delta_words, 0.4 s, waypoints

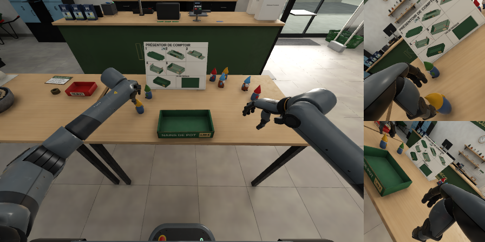R 305 434 399, -4 99 10, -38 -11 92, 62, tips 17 7 124, 27 85 125, 6 86 125, -16 86 121. L -252 472 603, -1 99 10, 1 10 -99, 56, tips 17 -10 124, 27 -82 125, 6 -83 125, -16 -83 121. Base. Head 0 48. Camera 1344, 0 74 67, 100 0 0

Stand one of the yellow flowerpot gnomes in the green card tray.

R right 0 close 1t500500500i500500500m500500500r500500500 L right 3 down 47 near 3 tipaway 0 close 12t500494500i500508500m500508500r500508500 B500500500
